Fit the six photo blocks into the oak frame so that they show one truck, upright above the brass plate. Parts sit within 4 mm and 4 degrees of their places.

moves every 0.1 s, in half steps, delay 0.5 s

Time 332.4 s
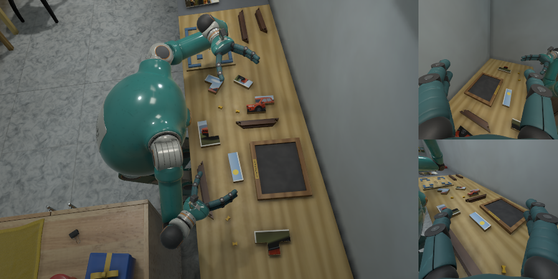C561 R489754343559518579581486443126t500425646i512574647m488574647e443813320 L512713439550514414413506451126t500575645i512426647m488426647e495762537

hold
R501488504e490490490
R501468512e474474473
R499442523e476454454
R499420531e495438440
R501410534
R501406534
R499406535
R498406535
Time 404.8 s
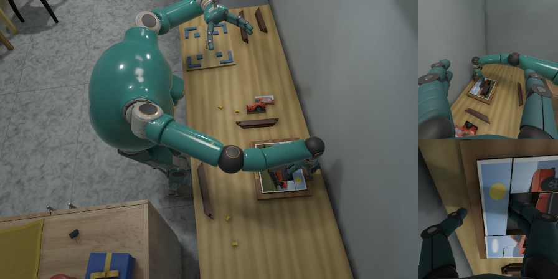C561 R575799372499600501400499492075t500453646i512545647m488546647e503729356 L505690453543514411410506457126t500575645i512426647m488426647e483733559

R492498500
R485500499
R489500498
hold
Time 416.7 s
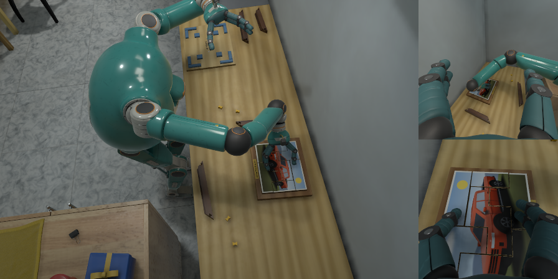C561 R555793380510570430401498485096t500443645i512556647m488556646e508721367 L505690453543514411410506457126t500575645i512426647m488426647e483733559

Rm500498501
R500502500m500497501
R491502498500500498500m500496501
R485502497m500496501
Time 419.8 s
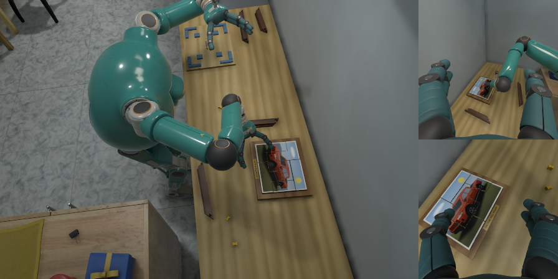C561 R528774381542570442418501442122t500430645i512569647m488569646e496704347 L505690453543514411410506457126t500575645i512426647m488426647e482733559

hold
R500500500
hold
hold
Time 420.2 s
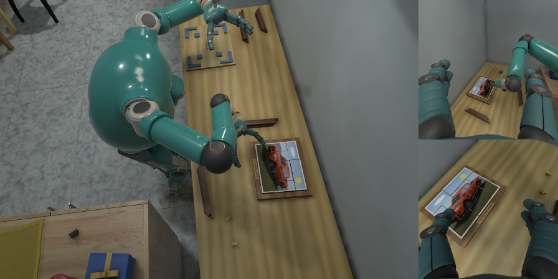C561 R522771382547570446425501434122t500430645i512569647m488569646e493702344 L505690453543514411410506457126t500575645i512426647m488426647e482733559

hold
hold
hold
hold
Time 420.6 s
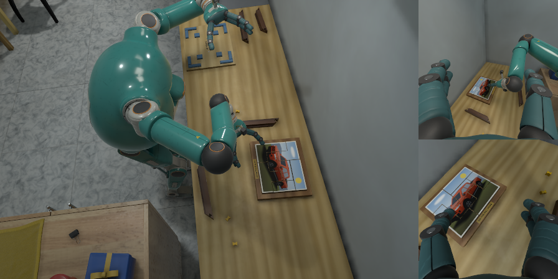C561 R522771382547570447425501434122t500430645i512569647m488569646e493702344 L505690453543514411410506457126t500575645i512426647m488426647e482733559

hold
hold
hold
hold
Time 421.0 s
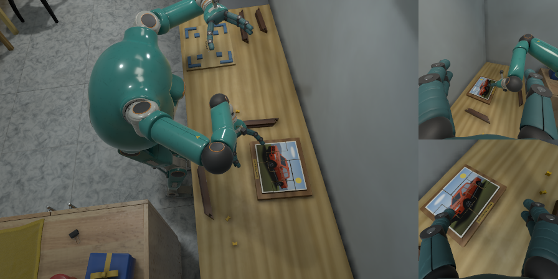C561 R522771382547570447425501434122t500430645i512569647m488569646e493702344 L505690453543514411410506457126t500575645i512426647m488426647e482733559

done
